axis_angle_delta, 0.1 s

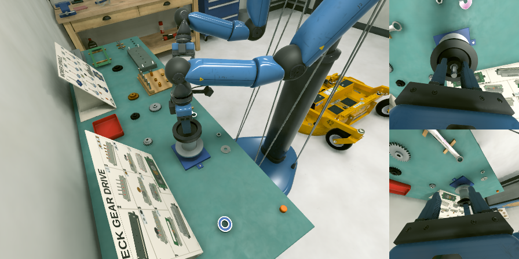R 415 -242 214, 33 47 -82, -82 57 0, 64. L 545 10 170, 0 0 -100, 41 91 0, 34. Base. Camera 722 446 673, -29 -60 -75, -86 50 -7

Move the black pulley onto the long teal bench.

right position: 0.0 0.0 0.0
left position: 0.0 -0.1 2.0; rotation: 0.93 -0.37 0.05 0.1; gripper: 0.0
